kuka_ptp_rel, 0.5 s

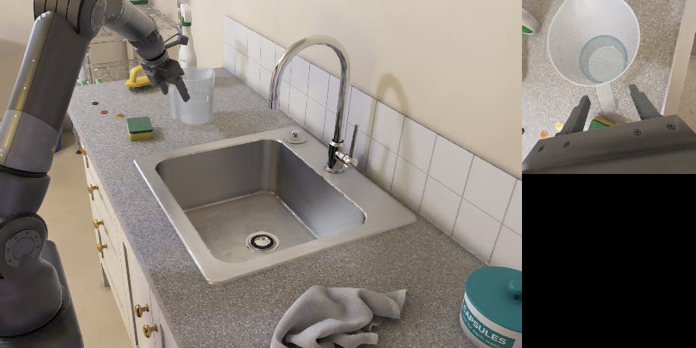R joints -28 28 27 91 -35 42 46, 542 482 277, 42 20 -89, 43 -90 0, 72. Camera 105 -851 830, 41 76 -51, 89 -46 3

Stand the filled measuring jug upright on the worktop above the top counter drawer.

PTP_REL {A1 2.29, A2 -9.19, A3 3.24, A4 -0.27, A5 7.02, A6 7.93, A7 -4.99}
GRIP(79.7)
